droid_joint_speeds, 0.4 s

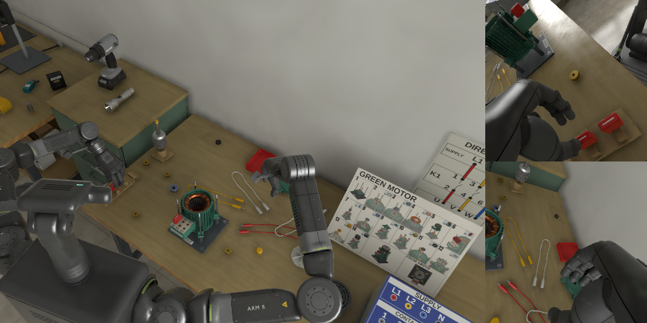R joints 129 69 -101 98 109 -74 -5, 470 -327 352, 0 0 -100, 82 57 0, 44, tips 15 17 124, 21 76 125, 4 76 125, -12 77 121, -28 79 109. L joints 89 52 -99 73 129 -77 -95, 483 283 75, 0 0 -100, 30 95 0, 25, tips 14 -27 125, 23 -67 126, 6 -67 125, -10 -40 66, -21 -39 60. Torso joints 263. Base. Camera -213 -424 1225, 64 18 -75, 32 -94 5

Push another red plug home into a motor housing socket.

[0.00, 0.00, 0.00, 0.00, 0.00, 0.00, 0.00, 0.53, 0.000, 0.000, 0.000, 0.000, 0.000, 0.000, 0.000, 0.000, 0.000, 0.000, 0.000, 0.000, 0.000, 0.000, 0.000, -0.03, 0.00, 0.01, -0.06, 0.01, -0.03, -0.06, 0.74, 0.000, 0.000, 0.000, 0.000, 0.000, 0.000, 0.000, 0.000, 0.000, 0.000, 0.000, 0.000, 0.000, 0.000, 0.000, 0.000, 0.000, 0.000, 0.000]
